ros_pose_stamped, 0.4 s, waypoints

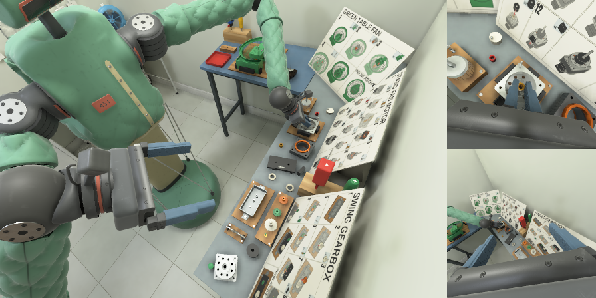R 694 -61 524, 38 79 -48, 90 -43 0, 110. L 639 521 44, 47 38 -80, 63 -78 0, 14. Camera 880 -112 824, -49 32 -81, 73 65 -18
right_pose: {position: {x: 0.6942, y: -0.0615, z: 0.5243}, orientation: {x: -0.726, y: -0.460, z: -0.432, w: 0.274}}
right_gripper: {position: 0.1100}
left_pose: {position: {x: 0.6385, y: 0.5210, z: 0.0439}, orientation: {x: -0.893, y: -0.317, z: -0.299, w: 0.109}}
left_gripper: {position: 0.0138}

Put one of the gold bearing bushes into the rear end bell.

right_pose: {position: {x: 0.6948, y: -0.0613, z: 0.5239}, orientation: {x: -0.725, y: -0.460, z: -0.433, w: 0.274}}
left_pose: {position: {x: 0.6398, y: 0.5208, z: 0.0427}, orientation: {x: -0.893, y: -0.317, z: -0.299, w: 0.109}}
left_gripper: {position: 0.0073}
